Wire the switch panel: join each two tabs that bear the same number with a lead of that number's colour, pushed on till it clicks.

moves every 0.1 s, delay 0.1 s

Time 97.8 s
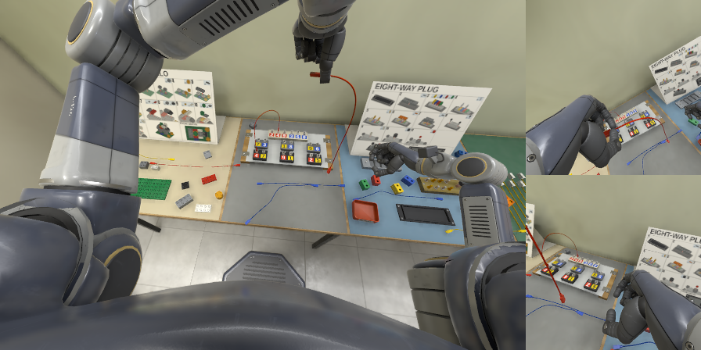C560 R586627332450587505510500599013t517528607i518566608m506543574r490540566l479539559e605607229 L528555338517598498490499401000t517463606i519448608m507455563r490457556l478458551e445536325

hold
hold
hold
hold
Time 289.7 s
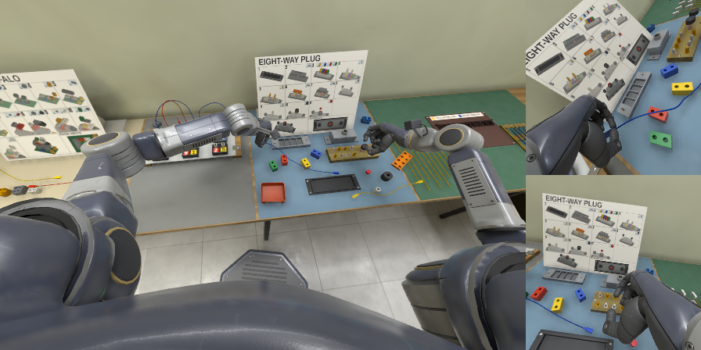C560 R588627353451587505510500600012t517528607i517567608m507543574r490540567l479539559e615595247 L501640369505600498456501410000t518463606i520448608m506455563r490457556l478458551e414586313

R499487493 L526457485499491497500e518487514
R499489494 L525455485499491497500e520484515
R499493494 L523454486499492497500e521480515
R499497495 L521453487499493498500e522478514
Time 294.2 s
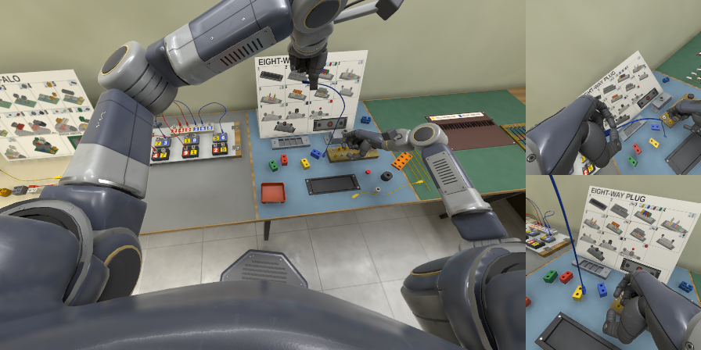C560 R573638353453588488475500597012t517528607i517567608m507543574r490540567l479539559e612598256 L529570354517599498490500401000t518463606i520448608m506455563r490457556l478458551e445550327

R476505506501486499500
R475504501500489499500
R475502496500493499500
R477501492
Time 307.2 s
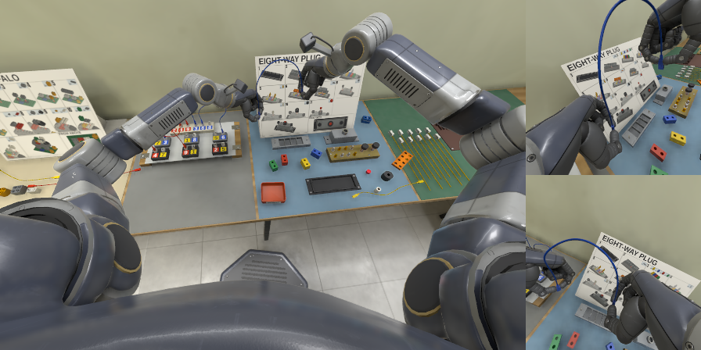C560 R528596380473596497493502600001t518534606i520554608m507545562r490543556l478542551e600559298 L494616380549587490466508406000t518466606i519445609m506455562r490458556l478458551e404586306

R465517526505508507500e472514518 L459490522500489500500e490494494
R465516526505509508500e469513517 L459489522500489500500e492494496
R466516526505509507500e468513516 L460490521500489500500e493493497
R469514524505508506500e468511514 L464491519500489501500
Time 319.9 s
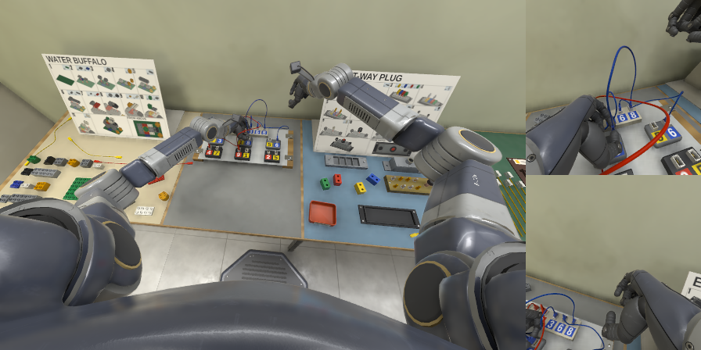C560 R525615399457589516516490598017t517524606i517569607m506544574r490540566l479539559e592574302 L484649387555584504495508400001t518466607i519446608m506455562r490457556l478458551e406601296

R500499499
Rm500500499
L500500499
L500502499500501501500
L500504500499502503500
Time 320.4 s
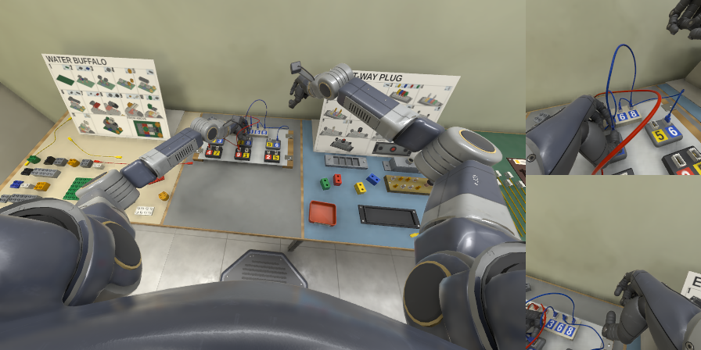C560 R525615399457589516516490598018t516524606i517570608m506544574r490540566l479539560e592574302 L484650387555584504496508400001t518466607i519446608m506455562r490457556l478458551e407601296

L500504500
L501504499
L501504499
L500503499
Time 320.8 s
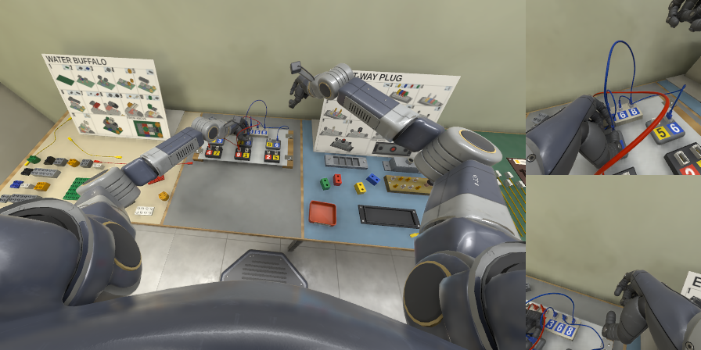C560 R525615399457589516516490598018t516524606i517570608m506544574r490540566l479539560e592574302 L484652387552585502494507400001t518466607i519446608m506455562r490457556l478458551e407601298

hold
hold
hold
L500504498t501489495i502511494
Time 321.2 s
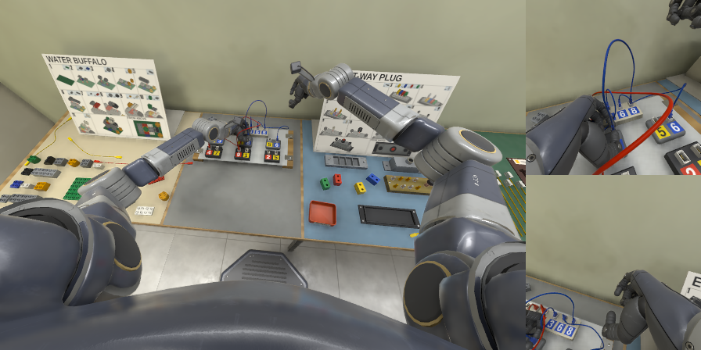C560 R525615399457589516516490598018t516524606i517570608m506544574r490540566l479539560e592574302 L484653387552585502494507400001t518466607i519446608m506455562r490457556l478458551e408601298

L500507498t501484491i503515490m500500501l500501501
L500509497t501483490i503516489
L500512497499500501500t501483490
L500514496
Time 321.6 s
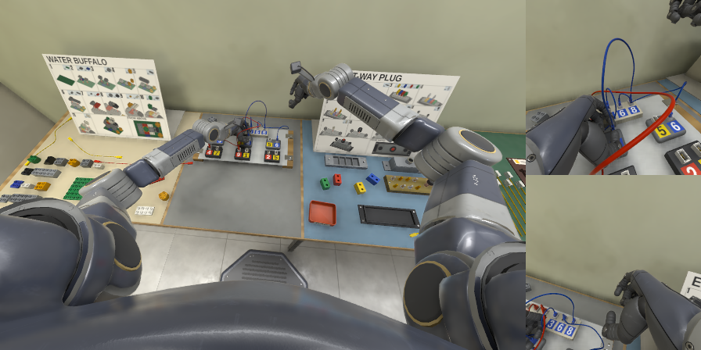C560 R525615399457589516516490598018t516524606i517570608m506544574r490540566l479539560e592574303 L484654387553585503494507400001t518466606i519446608m506455563r490457556l478459551e408602298

L500515496m500500499l500499500
L500514495
L500514496
hold
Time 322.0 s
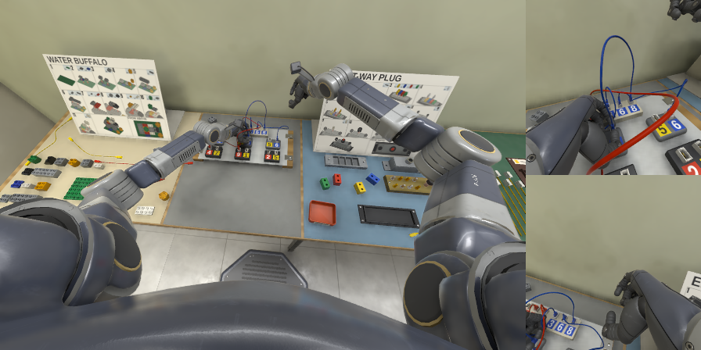C560 R525615399457589516516490598018t516524606i517570608m506544574r490540566l479539560e592574303 L484655388552585503494508400000t519465605i519445608m506455563r490457556l478458551e408602298

hold
hold
hold
L500508497
L500503498t500484492e499497503
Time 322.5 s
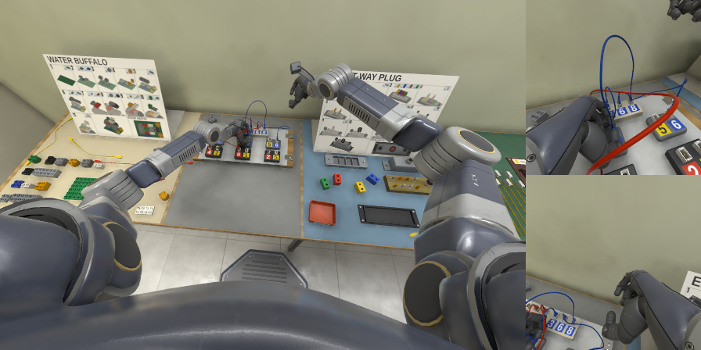C560 R525615400457589516516490598018t516524606i517570608m506544574r490540566l479539560e592574303 L484655388552585503494507400000t519465605i519445608m506455562r490457556l478458551e408602298

L500502497t500488495i502512493m500500503r500501502l501501501
L500502496t499496498i500502497m500501506r500501503l501502505
L500500496t499501500i499495499m500503509r500502508l501503507
L499497496t499502501i499494500m500501505r500502508l500501504
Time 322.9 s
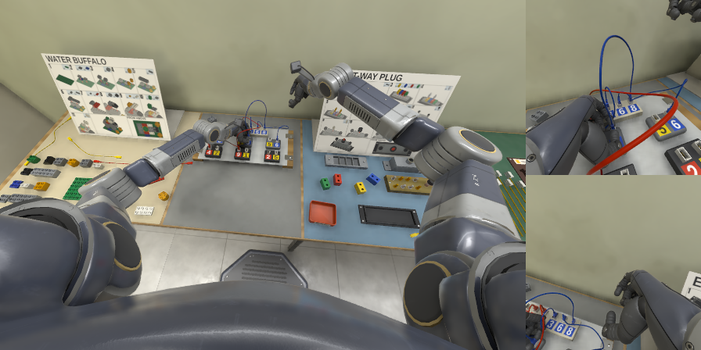C560 R525615399457589516516490598018t516524606i517570608m506544574r490540566l479539560e592574302 L484654386552586502494506400000t518464605i518443607m507457568r490458560l478460555e407601297

L498491497t499504501i499495500m500500503r500502507l500500503
L498485499500501500500t499502501i499497500m500500502r500501505l501500503
L498480499499501501500t500501500i500498500m500500502r500500504l501500503
L498477499i500499500m500500502
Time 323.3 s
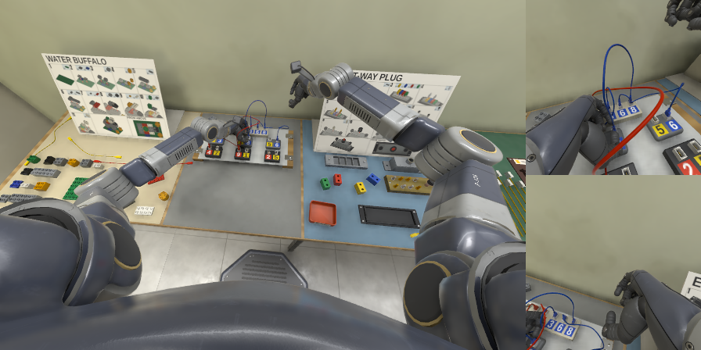C560 R525615399457589516516490598018t516524606i517570608m506544574r490540566l479539560e592574302 L483649386551586501493505400005t517468606i518438608m507457572r490460568l479461560e406599298

L497476499i500501500m500499502r499500501
L497475498499501500500t500505500i500496500r500500499l500501500e493486505
L497471498t499512501i498488500r500500498e493484506
L497468498t497513502i498485500e493485505
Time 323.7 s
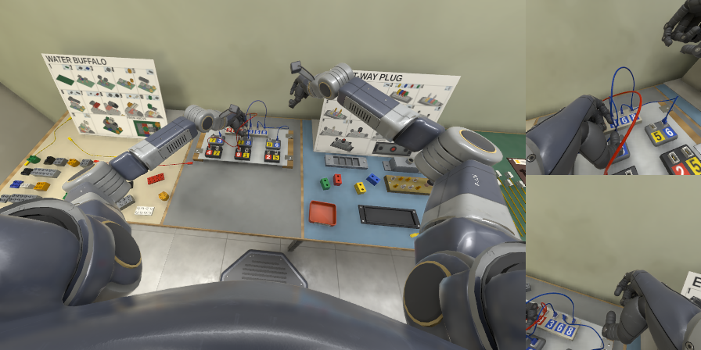C560 R525615399457589516516490598018t516524606i517570608m506544574r490540566l479539560e592574302 L482640385551586500492504400009t518470606i518436608m507457574r490460568l479461560e403596298

L497466497t498510501e493485505
L496464497500500501500t498506500r500500499
L496463497
L496463496t500502500
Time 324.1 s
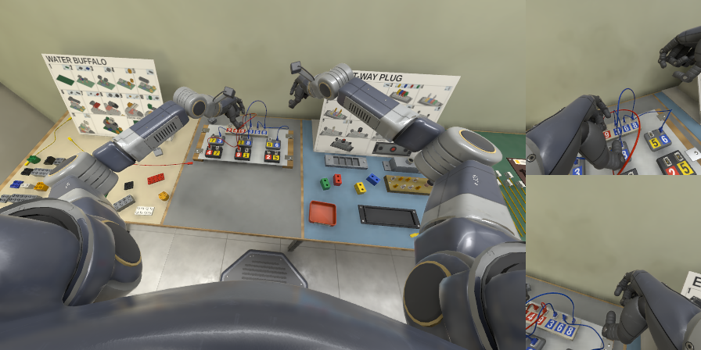C560 R525615399457589516516490598018t516524606i517570608m506544574r490540566l479539560e592574302 L480625385550587500492504400028t515482607i516422608m507456574r490460567l479461560e400589300

L497467496t501501500e494484504
L497473497e496486504
L498480498e498490503
L499487499e499493503
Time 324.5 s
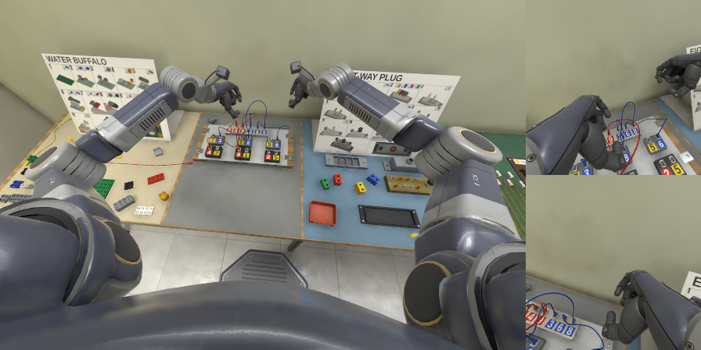C560 R525615399457589516516490598018t516524606i517570608m506544574r490540566l479539560e592574302 L479611384550587500492504400029t516484607i516422608m507456574r490460566l479461560e397582301

L500493499
hold
hold
hold
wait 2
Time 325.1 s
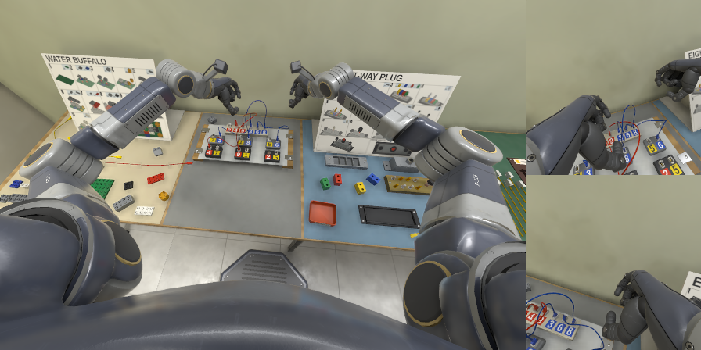C560 R525615399457589516516490598018t516524606i517570608m506544574r490540566l479539560e592574302 L478609384550587499492504400029t516484607i516422608m507456574r490460566l479461560e396580302

L500500499
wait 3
R499499495i500499499 L498500494500498501500t501490499i501508500
R498498491t501503500i501496499m500500499r500500499l500500499 L494499488499496502500t502487499i502511500
R495497484499500501500t501500500i500499500m500500501r500500501e505498497 L488499480498493504500i502512500
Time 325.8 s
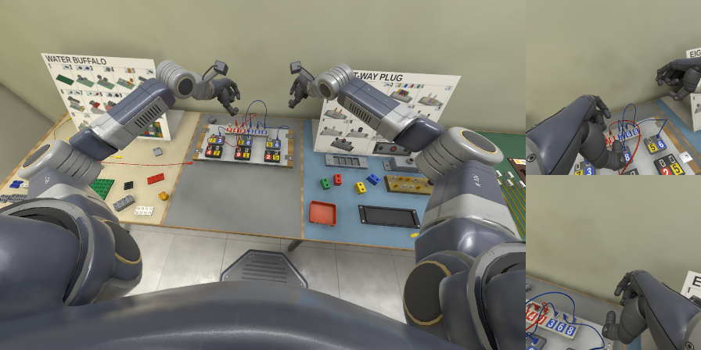C560 R524615397457589516516490598017t517525606i517569607m506544574r490540566l479539560e593574301 L477609382549587500495503400019t517476607i517428608m507456574r490460566l479461560e395581300

R493497479t500503499i500497499m500500499r500500499e507499495 L484499472497491506500i501505500
R492496474499499501500t500502501i499499501m500500501r500500501e508501494 L480499465497488508500t500497500i500504500
R491496470498498501500t500501500i500498500m500500499r500501500e509502493 L477498461496486509500t500501500i500501500
R490496469498498502500t501504499i501495499m500500498r500501498l500501498e508502493 L476499460496486510500t499504499i501507498m500500499r500500499l500500499
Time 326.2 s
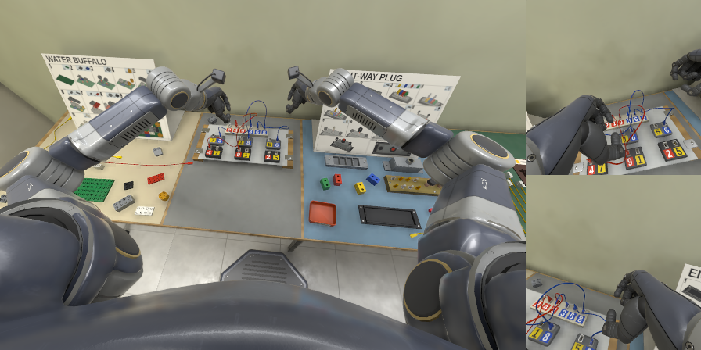C560 R521613387455588514515492599013t517527606i517567608m506543574r490540566l479539559e597574299 L468609368539592504512499401009t518470607i518435608m507456574r490460566l479461560e388578294

R490496469498499502500t500500499i500499500m500500501r500500501l500500501e507503493 L476499460496486510500t500502500i500501500m500500501r500500499
R490496469498499501500t500500501i500501500r500500501e506502494 L476499460495485510500t500497499i500503499m499500500
R490496469498499501500t500499501m500500502l500500501e505502495 L475499460495485510500t501491497i501506497m500500498r500500498l500499498
R490496469498499501500t500499501e505501495 L476500460496486510500t500499500i500501500m500500501r500500501l500500501
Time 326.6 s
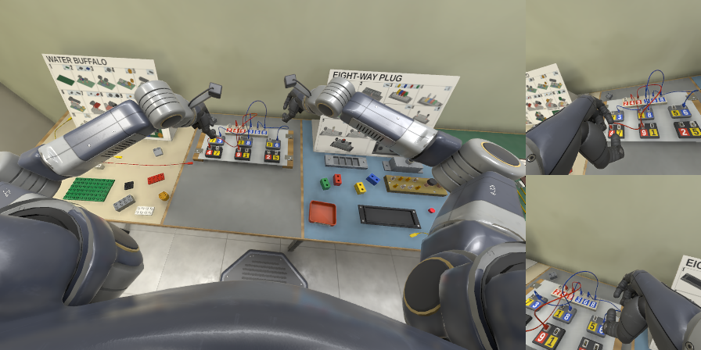C560 R516612375454588511513495599012t517528606i518566607m506543574r490540566l478539560e600575296 L458609353526596506532497405008t517471606i518438607m506457574r490460565l479461559e385575290

R490496469498498501500e505501495 L476500460496486510500t500501501i500497501m500500501r500500501
R490496469498498502500e504503495 L476500459495485509500i499495502
R490496470498499502500e503502496 L476500460495486509500t500501501e496482498
R491496473498499501500 L479499465495488509500e496469501
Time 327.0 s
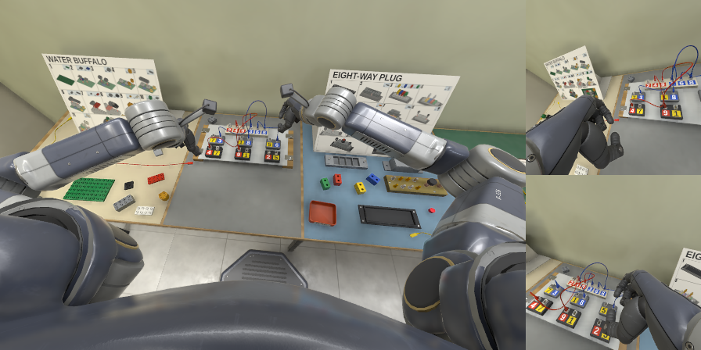C560 R511610361451587508512498599013t517527607i518567607m506543574r490541566l478539559e603576293 L445609334510599504554498416008t518470606i518437607m506457574r490460566l478461560e381568286

R493497478498499501500 L482499470496489508500e497463503
R495498484 L487500478497492506500e499469503
R497498489499499500500 L492500486498495504500e500482502
L496499493e501493501
